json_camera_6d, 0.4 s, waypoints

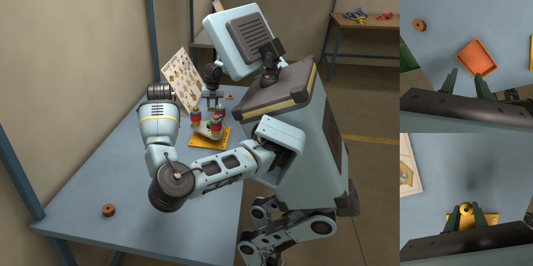R 67 -130 1446, 2 83 56, 100 -1 -1, 28. L -122 57 940, 0 83 56, 68 -41 60, 40. Base. Camera 774, -1 -83 -56
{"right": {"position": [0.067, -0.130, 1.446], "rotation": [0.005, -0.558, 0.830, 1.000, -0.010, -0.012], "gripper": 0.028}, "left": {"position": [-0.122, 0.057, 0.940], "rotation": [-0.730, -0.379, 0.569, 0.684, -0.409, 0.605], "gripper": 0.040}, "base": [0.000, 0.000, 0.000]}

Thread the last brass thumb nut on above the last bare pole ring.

{"right": {"position": [0.076, -0.174, 1.368], "rotation": [-0.268, -0.536, 0.801, 0.963, -0.159, 0.216], "gripper": 0.018}, "left": {"position": [-0.122, 0.056, 0.941], "rotation": [-0.719, -0.384, 0.579, 0.695, -0.408, 0.593], "gripper": 0.040}, "base": [0.000, 0.000, 0.000]}
